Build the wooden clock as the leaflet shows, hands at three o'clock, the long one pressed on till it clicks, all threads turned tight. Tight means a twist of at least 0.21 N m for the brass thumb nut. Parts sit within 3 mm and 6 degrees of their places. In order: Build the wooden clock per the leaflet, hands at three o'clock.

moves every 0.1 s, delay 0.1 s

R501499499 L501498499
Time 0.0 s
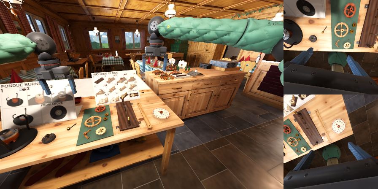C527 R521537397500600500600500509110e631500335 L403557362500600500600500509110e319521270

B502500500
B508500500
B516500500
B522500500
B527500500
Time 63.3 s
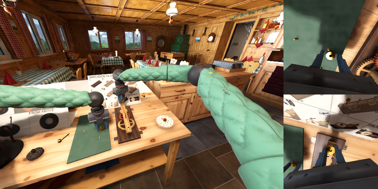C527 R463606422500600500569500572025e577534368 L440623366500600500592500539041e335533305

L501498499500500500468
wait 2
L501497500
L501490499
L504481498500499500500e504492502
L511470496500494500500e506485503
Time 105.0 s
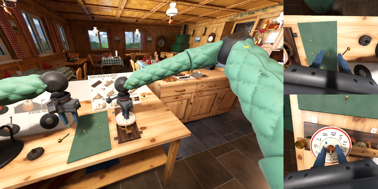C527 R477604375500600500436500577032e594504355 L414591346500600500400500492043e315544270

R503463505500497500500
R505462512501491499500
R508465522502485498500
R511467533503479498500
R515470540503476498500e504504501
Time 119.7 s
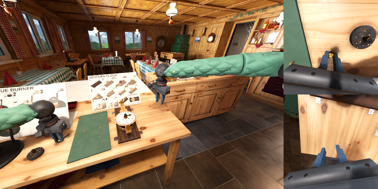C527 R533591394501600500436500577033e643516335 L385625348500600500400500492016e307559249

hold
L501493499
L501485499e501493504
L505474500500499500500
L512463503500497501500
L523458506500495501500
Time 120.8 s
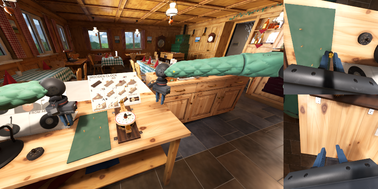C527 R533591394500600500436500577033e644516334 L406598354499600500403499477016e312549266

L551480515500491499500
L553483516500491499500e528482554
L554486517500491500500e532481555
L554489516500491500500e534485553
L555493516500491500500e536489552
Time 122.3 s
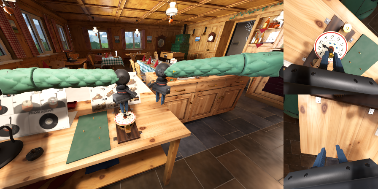C527 R533591394500600500436500577033e643516333 L476595375500600499423499437016e359532329

hold
hold
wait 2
L498499499
hold
L498499498
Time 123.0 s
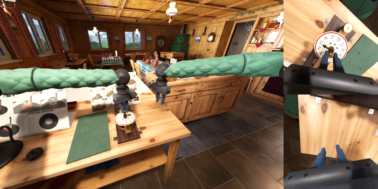C527 R533591394500600500436500577033e643516334 L476595375500600499423500437016e359532329

hold
hold
hold
L500499499500499500500
L500501499
L499502499501499500500
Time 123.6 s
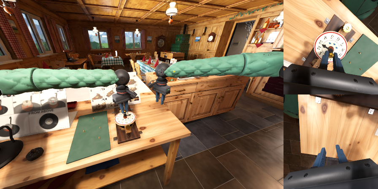C527 R533591394500600500436500577033e643516334 L476595375500600499423500436016e359532329

L499503499
L499504499
L500504499
L499504499
L499504499
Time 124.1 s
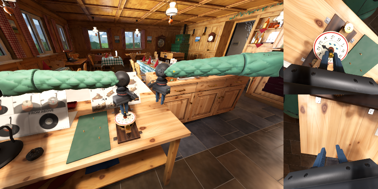C527 R533591394500600500436500577033e643516334 L476598375500600500424500436016e359534330

hold
L499499499
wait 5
L499499499500500500510
L499499499500500500507
hold
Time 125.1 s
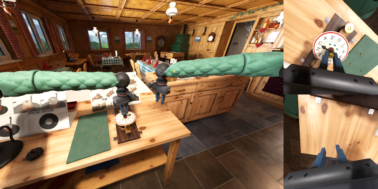C527 R533591394500600500436500577033e643516334 L476599375500600500424500436016e358534330

hold
hold
L500495499
L500491499
L500489498
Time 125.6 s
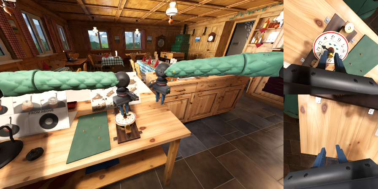C527 R533591394500600500436500577033e643516334 L476598375500600500424500436023e359534330

L500488498
L500490498
hold
hold
L499499499500500500477
hold
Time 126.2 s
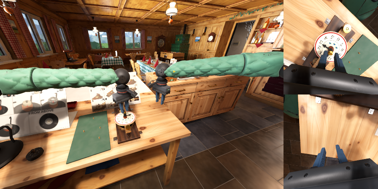C527 R533591394500600500436500577033e643516334 L476594375500600500424500436023e359532329

hold
hold
hold
L499500499
L499502499
L500504499
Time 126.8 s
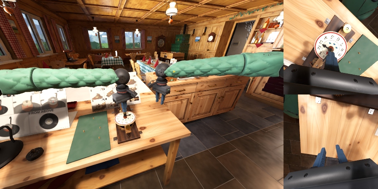C527 R533591394500600500436500577033e643516334 L476594375500600500424500436000e359532329

L500505499
L499505499
L499507499
L499508499
hold
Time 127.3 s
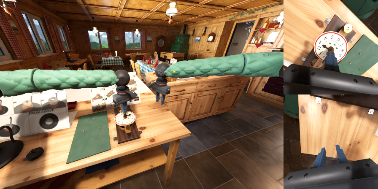C527 R533591394500600500436500577033e643516334 L476596375500600500424500436000e359534330

hold
L496501496499500500540
L492494494500500500540
L487481489500500500540e490493490
L483468485500500500540e486487485
L479460483500500500530e484486482
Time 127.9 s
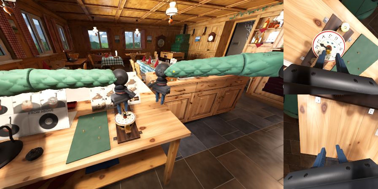C527 R533591394500600500436500577033e643516333 L473593373500600500424500436040e356532327

L479460483e483488481
L480463485e487489483
L483469487
L488477490
L492484493
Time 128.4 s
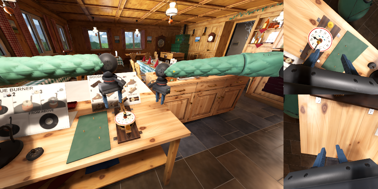C527 R533590394500600500436500577033e643516334 L463574366500600500424500436070e347524317

L496490496
hold
hold
hold
hold
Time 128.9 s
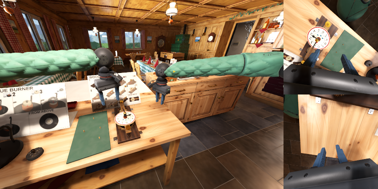C527 R533591394500600500436500577033e643516334 L461570364500600500424500436070e346523314

hold
hold
hold
hold
hold
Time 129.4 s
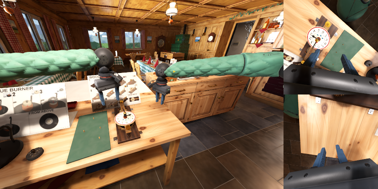C527 R533591394500600500436500577033e643516334 L461570364500600500424500436070e346523314

done
